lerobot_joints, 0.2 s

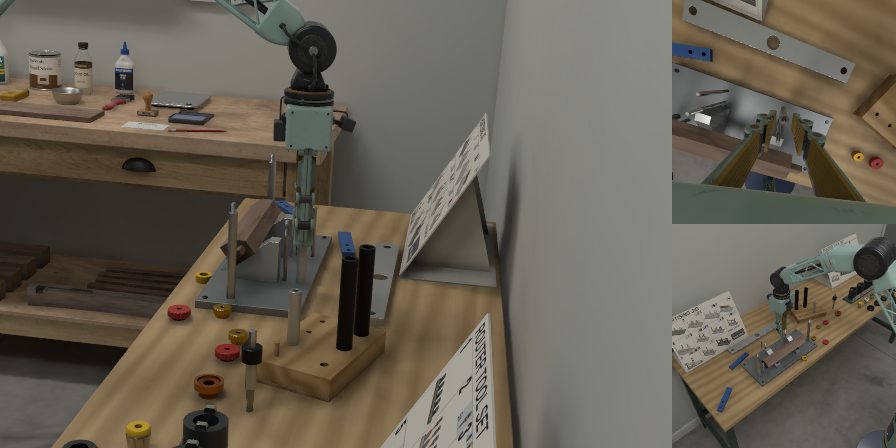R joints 12 37 88 -1 55 0, 850 -177 969, 0 -2 -100, -20 -98 2, 32. Torso joints 13. Camera 386 -1909 1558, 28 91 -30, 96 -27 6
{"j1.pos": 11.8, "j2.pos": 36.6, "j3.pos": 87.9, "j4.pos": -1.2, "j5.pos": 55.3, "j6.pos": 0.3, "grip.pos": 18, "t1.pos": 13.0}

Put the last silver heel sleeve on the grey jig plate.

{"j1.pos": 12.7, "j2.pos": 35.0, "j3.pos": 85.6, "j4.pos": -1.1, "j5.pos": 59.2, "j6.pos": -0.6, "grip.pos": 18, "t1.pos": 13.1}
